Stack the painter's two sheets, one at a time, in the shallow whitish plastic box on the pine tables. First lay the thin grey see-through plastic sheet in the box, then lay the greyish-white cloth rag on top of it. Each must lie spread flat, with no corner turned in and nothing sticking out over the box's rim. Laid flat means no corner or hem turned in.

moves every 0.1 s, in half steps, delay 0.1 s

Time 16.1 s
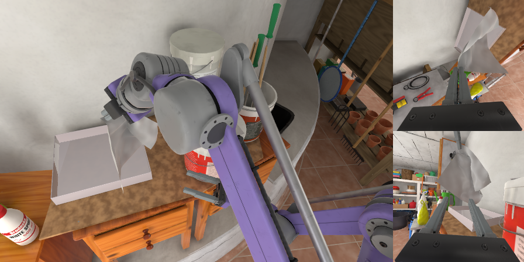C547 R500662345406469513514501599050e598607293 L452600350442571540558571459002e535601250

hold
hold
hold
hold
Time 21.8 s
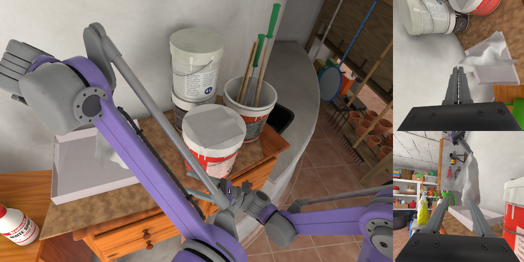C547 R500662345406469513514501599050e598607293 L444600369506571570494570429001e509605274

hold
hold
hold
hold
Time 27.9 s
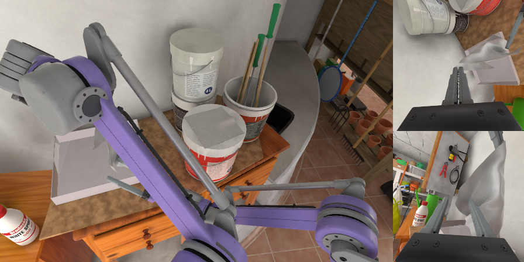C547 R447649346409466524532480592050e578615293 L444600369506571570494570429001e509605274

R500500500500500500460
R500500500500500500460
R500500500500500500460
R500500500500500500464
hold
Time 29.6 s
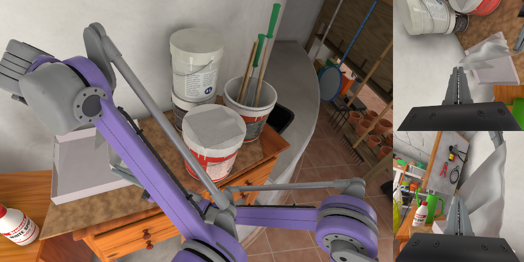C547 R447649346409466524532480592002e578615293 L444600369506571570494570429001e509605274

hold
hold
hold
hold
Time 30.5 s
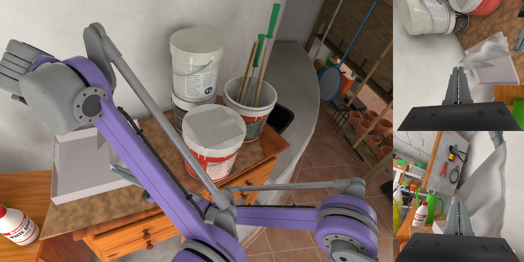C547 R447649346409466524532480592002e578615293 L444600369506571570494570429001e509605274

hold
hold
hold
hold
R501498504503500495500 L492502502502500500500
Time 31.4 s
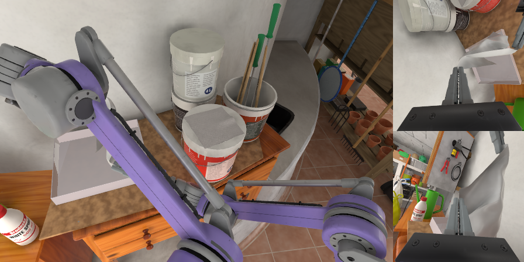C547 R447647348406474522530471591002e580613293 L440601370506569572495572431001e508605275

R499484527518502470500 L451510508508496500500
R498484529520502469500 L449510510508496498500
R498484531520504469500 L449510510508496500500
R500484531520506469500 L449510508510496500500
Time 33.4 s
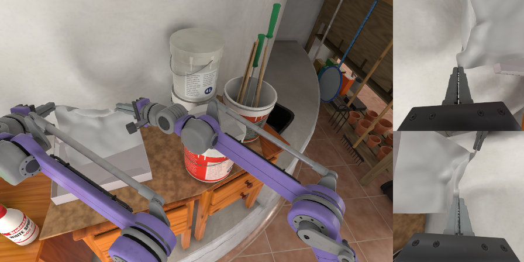C547 R440639403423533555479406528002e571624305 L390634393500537593500593463001e481621285

R482516565518514496500 L475540548508500500500
R485518558515514503500 L479532547508500500500
R486520552512512508500 L480526545508500500500
R486518540510508508500 L485520538506498501500
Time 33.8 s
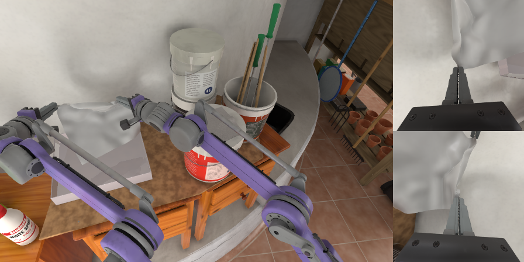C547 R436642416430527566480404519002e562637311 L385642404501531595500595469001e474630291

R487514529508506509500 L489514529506498501500
R495506515 L495506515
R499502504
hold
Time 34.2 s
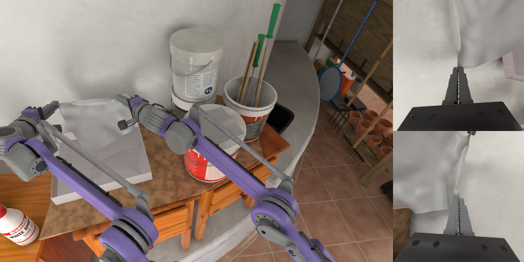C547 R434645422431521569486402515002e558646314 L383645409500528596500596472001e471635294

hold
R500500500
hold
L500500500
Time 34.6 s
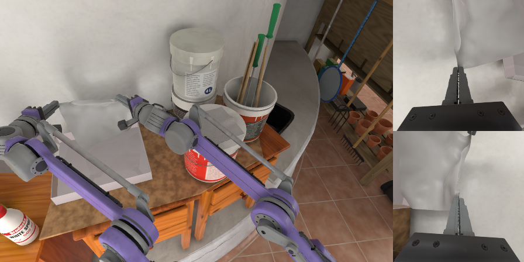C547 R434645422431521569485402515002e558646314 L383645409500528596500596472001e471635294

hold
hold
hold
hold
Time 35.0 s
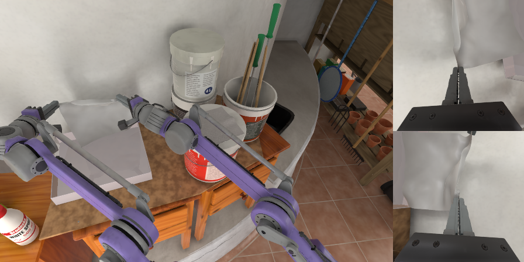C547 R434645422431521569485402515002e558646314 L383645409500528596500596472001e471635294

hold
hold
hold
hold
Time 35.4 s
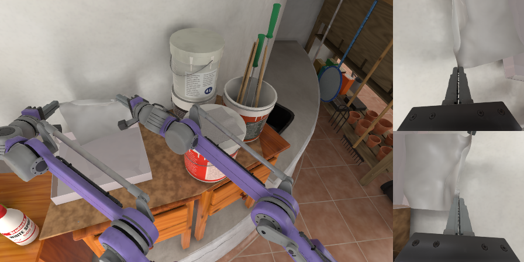C547 R434645422431521569485402515002e558646314 L383645409500528596500596472001e471635294

hold
hold
hold
hold
hold
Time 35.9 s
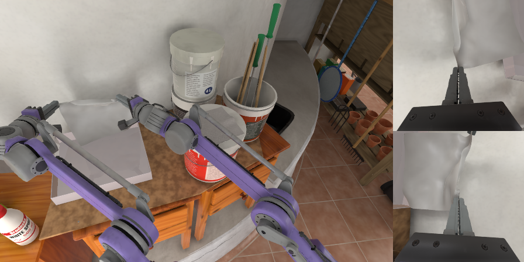C547 R434645422431521569485402515002e558646314 L383645409500528596500596472001e471635294

hold
hold
hold
R497502496500496498500 L496500501
R496502493497494496500 L492500502
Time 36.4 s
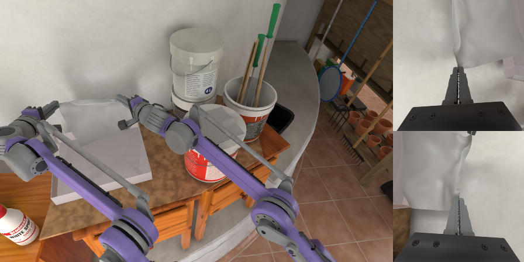C547 R434645422431521569485402515002e558646314 L383645409500528596500596472001e471635294

R494502489497492495500 L490498502502500500500
R493502487497490495500 L490498502
R493504487497490496500 L490498502504498499500
R493502487498490498500 L490498502
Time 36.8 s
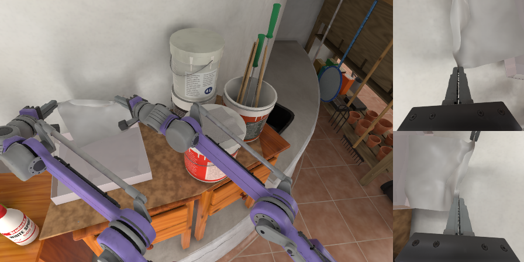C547 R433645419428525565481403516002e557647315 L381644409500527596500596473001e469638295

R491502487498488498500 L490498502
R491502487498488498500 L488500502502500500500
R493502487500490500500 L490500502
R494500489500492502500 L492498502502498502500
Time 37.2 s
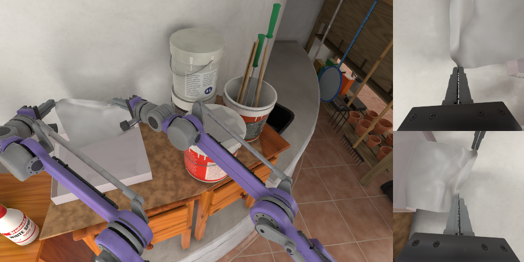C547 R432646417423527558479404517002e558648316 L379644410499525597501597475001e467642295

hold
R500498498500498500500
R500500500
hold
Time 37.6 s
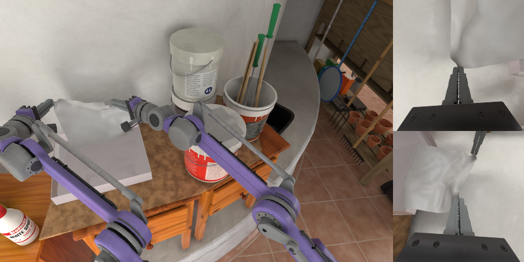C547 R431646415421526555479404516002e558646315 L378644410498524597500597476001e467642295

hold
hold
hold
hold
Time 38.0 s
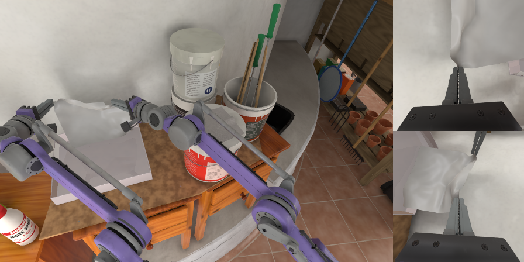C547 R431646415421526555479404516002e558646315 L378644410498525597500597475001e467642295

hold
hold
hold
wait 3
R504510497497498496500 L502512491496502499500
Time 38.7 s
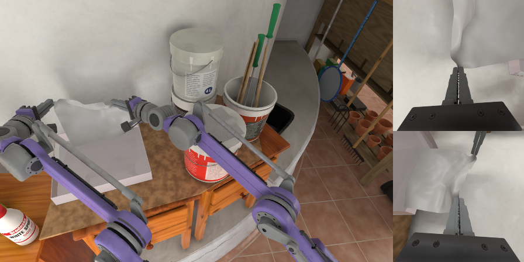C547 R431646415421526555479404516002e558646315 L378644410498525597500597475001e467642295

R509522492494496491500 L507524482490506500500
R512530487493496487500 L511534475486506501500
R511534485491496485500 L513538471484506499500
R513538483491496485500 L516540468482508500500
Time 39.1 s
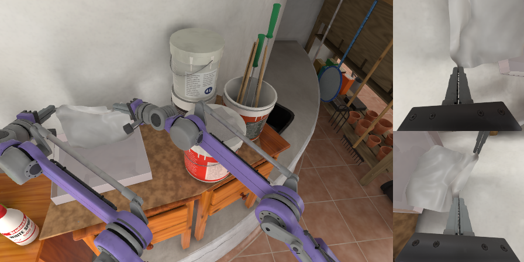C547 R432651414422534552472406519002e560643315 L380649406501532595499595468001e468640294

R515538483491496485500 L516540466482508502500
R514538479491496485500 L517542464482506502500
R514538477491496485500 L517542462484504501500
R514540477491496485500 L517540462484504501500
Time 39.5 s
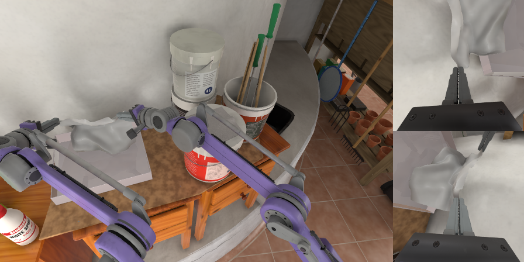C547 R435659409424545548462411524002e562640314 L383658399506543590497590457001e470635292

R514540477491496485500 L515540462482504502500
R513540475491496485500 L517542462482506502500
R513538473491496485500 L517542462484504501500
R514538471491498485500 L516540460484504501500
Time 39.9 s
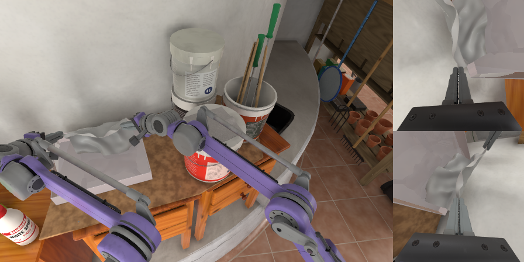C547 R438667404428555542453417528002e564636312 L387667390508554584494584447001e473630289

R514538471491498485500 L516538460482504502500
R514540469491498487500 L518538460482504502500
R516538466491500487500 L516540460482502502500
R515538464491500485500 L516540458482502502500
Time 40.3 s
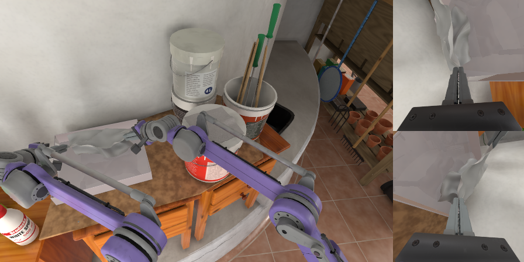C547 R442676398433564538445423533002e565633310 L391675382509563577492577437001e477625287

R515538464491500485500 L516538458482502502500
R515538464491500485500 L516538458484502501500
R515538464493500485500 L518538460484502501500
R515538464493500485500 L516538460482502502500
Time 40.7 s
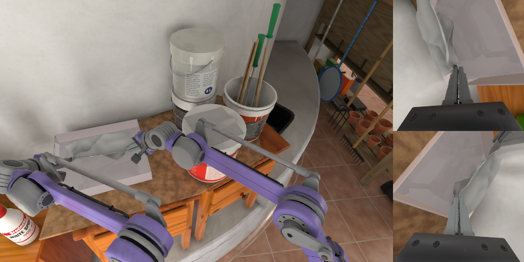C547 R445684390440573534437432537002e566631308 L394683373509572569490569429001e480622285

R514538467493500485500 L515538464482502502500
R511538471491500485500 L512538469484502501500
R509536476493500487500 L511536473484502501500
R509532482494500489500 L508532480486500501500
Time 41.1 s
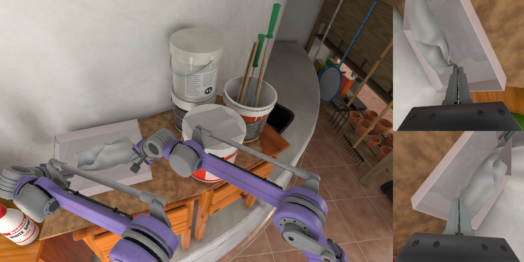C547 R447692383448580529431440540002e565630306 L397692365509580560489560421001e482620284

R507528486494500489500 L505526487488500502500
R503516493 L503516493492500502500
L500506498
R500500498
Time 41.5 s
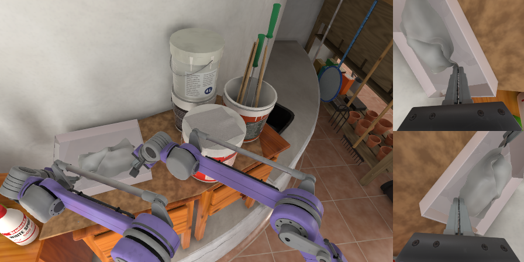C547 R449696381453584527427446542002e564631306 L398696363508584554488554417001e483619284

hold
hold
hold
hold
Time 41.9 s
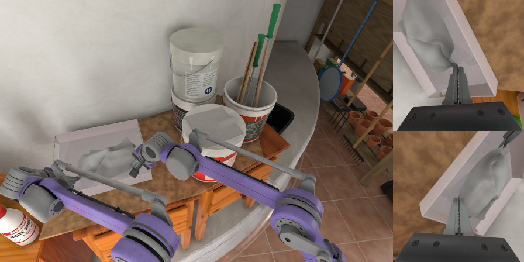C547 R449696381453584527427446542002e564631306 L398696363508584554488554417001e483620284

hold
hold
hold
hold
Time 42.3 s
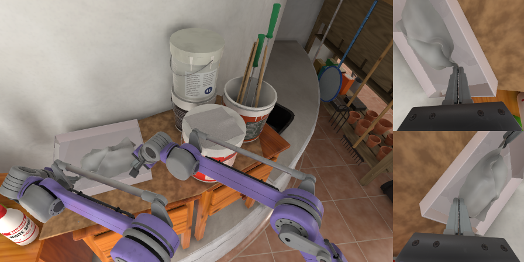C547 R449696381453584527427446542002e564631306 L398696363508584554488554417001e483620284

hold
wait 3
R497488507501500504500 L497486507504500499500
R495472513504500507500 L495470515510498498500
R492456520507502513500 L492454522516498499500
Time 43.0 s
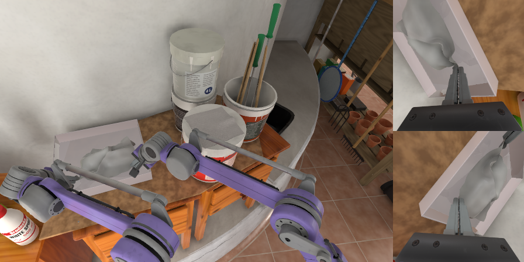C547 R448696381452583527428445542002e564631306 L398695364508583555488555417001e483620284

R489444525509502516500 L489442529520498498500
R487438529512502518500 L488436531522496498500
R488440531512502518500 L487434535522496498500
R486440531510502518500 L486436540522496498500
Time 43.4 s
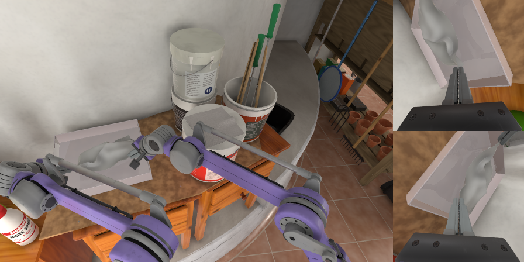C547 R446684386444576533435435539002e566629306 L396684369508575565491566425001e483619283

R484440532510502518500 L484438542522496500500
R484440534512502520500 L482438544524496499500
R482442534512502520500 L481438547524496499500
R483444536512502520500 L480440551524496499500
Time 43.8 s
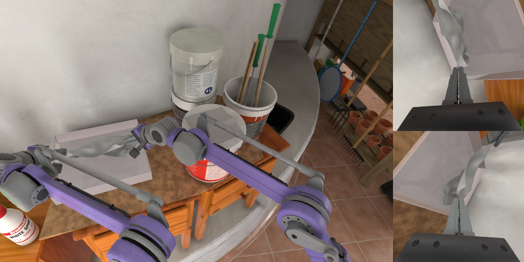C547 R443672393435565539445424535002e567628306 L392670378507564576494577436001e481621284

R481444538512504520500 L478442553524494499500
R481446538514504520500 L478442553524494497500
R483446536514504518500 L478444553522494498500
R482452534512504518500 L480450551522494500500
